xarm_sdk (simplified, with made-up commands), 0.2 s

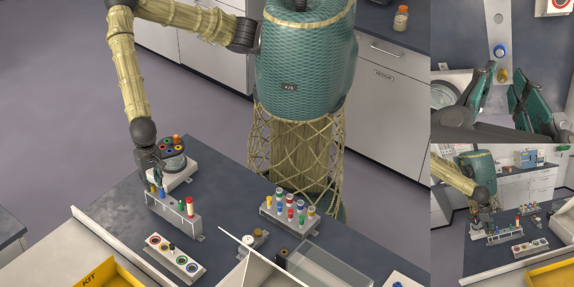R 726 -354 132, 0 1 -100, 72 -70 -1, 30. Base. Camera 1975 354 1556, -70 -26 -67, -31 95 -5
arm.set_servo_cartesian([726.1, -353.5, 131.6, -179.7, -0.2, 45.8])
arm.set_gripper_position(227)
base.move(0.0, 0.0, 0.0)

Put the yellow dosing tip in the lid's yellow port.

arm.set_servo_cartesian([725.5, -354.0, 120.5, -179.7, -0.2, 45.8])
